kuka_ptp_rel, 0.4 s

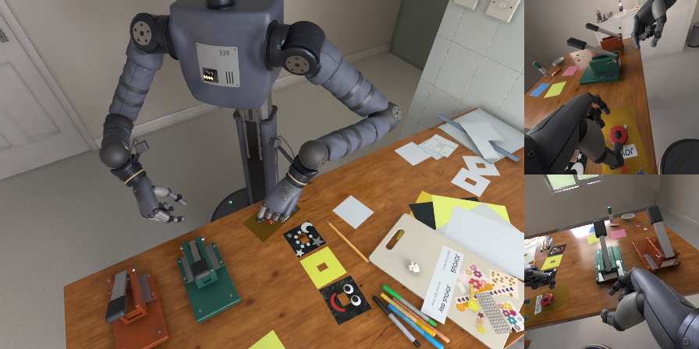R joints 27 28 -36 113 -122 70 -135, 451 -9 95, -36 59 -72, 92 34 -18, 17, tips 15 25 124, 15 70 126, 7 44 74, -10 40 66, -21 39 59. L joints -19 49 -2 136 50 -62 22, 352 209 44, -11 -28 -95, -95 31 1, 38, tips 15 -11 114, 15 -84 116, 7 -43 74, -10 -40 66, -22 -39 59. Torso joints 789. Camera 819 392 766, -61 -25 -75, -32 95 -6

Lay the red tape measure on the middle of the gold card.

R: PTP_REL {A1 -0.04, A2 0.05, A3 0.03, A4 0.08, A5 0.01, A6 -0.01, A7 0.01}
R: GRIP(17.6)
L: PTP_REL {A1 7.23, A2 1.84, A3 0.03, A4 1.16, A5 4.02, A6 -5.37, A7 3.38}
L: GRIP(40.6)
L: SET_index({index_x -0.2, index_y -1.3, index_z 0.8})
